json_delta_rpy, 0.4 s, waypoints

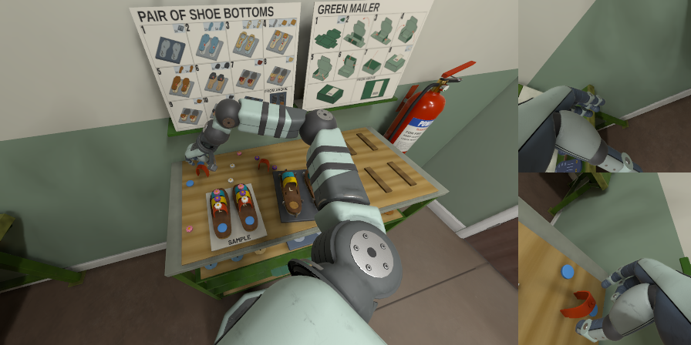R 575 -177 995, 16 -16 -98, 76 65 2, 34, tips 13 7 105, 13 71 105, 5 36 63, -8 33 55. L 449 358 1105, 0 0 -100, -100 0 0, 81, tips 13 10 103, 18 -89 104, 3 -89 105, -11 -90 102. Base. Head -41 49. Camera 113 -50 1453, 49 -43 -76, -66 -75 0

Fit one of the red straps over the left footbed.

{"right": {"position": {"x": 30.9, "y": 1.6, "z": -31.7}, "rotation": {"roll": 0.1, "pitch": 0.1, "yaw": 0.0}, "thumb": {"thumb_x": -0.2, "thumb_y": 0.2, "thumb_z": 0.0}, "index": {"index_x": -0.1, "index_y": 0.2, "index_z": 0.0}, "middle": {"middle_x": 0.0, "middle_y": 0.2, "middle_z": 0.3}, "ring": {"ring_x": 0.2, "ring_y": 0.0, "ring_z": 0.0}}, "left": {"position": {"x": -0.1, "y": -0.5, "z": 0.4}, "rotation": {"roll": 0.0, "pitch": -0.1, "yaw": 0.0}}, "base": {"forward": -0.3, "left": -0.5, "turn_left": 0.0}}
